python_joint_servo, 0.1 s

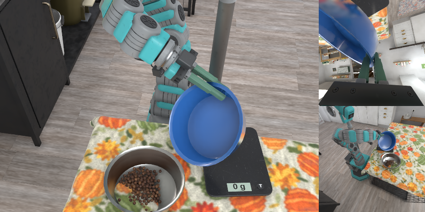R joints 7 -5 13 23 37 30 -58, 365 153 981, 21 87 -44, -90 34 25, 10. Torso joints 206. Camera 977 103 1587, -66 -11 -74, -16 99 0
arm.servo_j([0.119, -0.089, 0.224, 0.399, 0.653, 0.522, -1.009])
arm.gripper.move(0.010)
torso.move(0.206)

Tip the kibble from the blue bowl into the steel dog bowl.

arm.servo_j([0.083, -0.112, 0.194, 0.416, 0.615, 0.500, -1.107])
arm.gripper.move(0.000)
